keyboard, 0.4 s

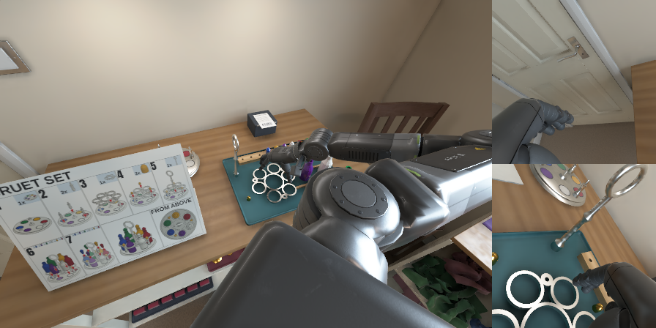R 122 533 450, 3 100 6, -83 -1 56, 96, tips 15 -12 123, 24 106 124, 6 106 126, -10 40 66, -21 39 60. L -578 143 79, 0 100 0, 81 0 -59, 96, tips 15 12 123, 21 -106 124, 4 -106 125, -13 -107 122, -28 -104 102. Base. Head -54 46. Camera 602, 2 73 68, 100 -2 0

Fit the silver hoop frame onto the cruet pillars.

R> f35 w1
